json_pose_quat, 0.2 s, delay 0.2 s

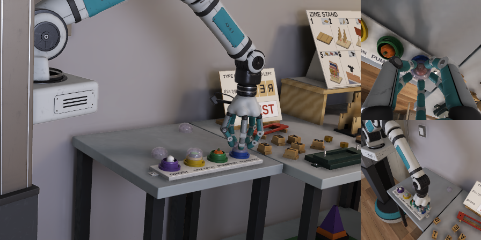R 663 -212 902, 0 0 -100, 81 -59 0, 37, tips 0 -27 146, 26 -9 146, 16 21 146, -15 21 146, -26 -9 146. Base. Camera -825 -1129 1427, 76 59 -26, 63 -77 8
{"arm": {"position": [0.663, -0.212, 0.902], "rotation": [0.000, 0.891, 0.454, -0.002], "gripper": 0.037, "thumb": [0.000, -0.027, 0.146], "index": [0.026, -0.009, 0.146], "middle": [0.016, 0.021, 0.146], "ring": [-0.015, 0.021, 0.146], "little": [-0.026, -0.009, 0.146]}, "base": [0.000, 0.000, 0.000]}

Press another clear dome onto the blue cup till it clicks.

{"arm": {"position": [0.663, -0.212, 0.907], "rotation": [0.001, 0.891, 0.454, -0.001], "gripper": 0.023, "thumb": [0.000, -0.012, 0.139], "index": [0.005, -0.002, 0.135], "middle": [0.003, 0.004, 0.135], "ring": [-0.003, 0.003, 0.135], "little": [-0.006, -0.002, 0.136]}}
